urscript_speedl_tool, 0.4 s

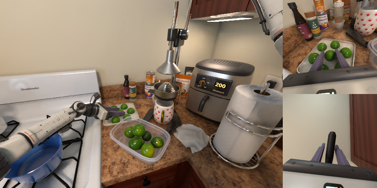R 194 -232 617, -27 -31 91, 93 14 33, 44. L -134 447 590, 62 50 60, 70 0 -72, 47. Base. Head 0 29. Camera 1379, 0 48 88, 100 0 0

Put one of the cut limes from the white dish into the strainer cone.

speedl(in_tool([0.000, 0.000, 0.000, 0.00, 0.00, 0.00]), a=5) # right
rq_move(168) # right
speedl(in_tool([0.060, 0.006, -0.044, -0.02, 0.01, 0.02]), a=5) # left
rq_move(168) # left
set_base([0.000, 0.000, 0.000])
set_head([0.00, 0.00])
